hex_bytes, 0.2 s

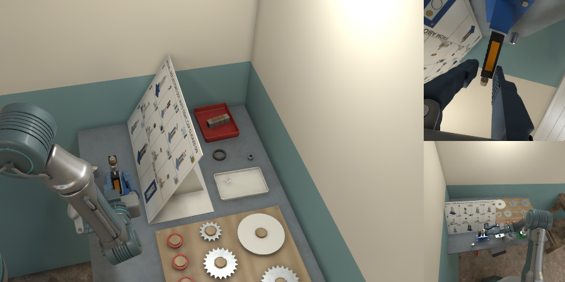R -237 1022 798, -27 21 94, -96 -1 -27, 32. Base. Camera 1145, 3 73 68, 100 -4 0

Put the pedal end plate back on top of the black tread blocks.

6E88077898048CE806949800800800
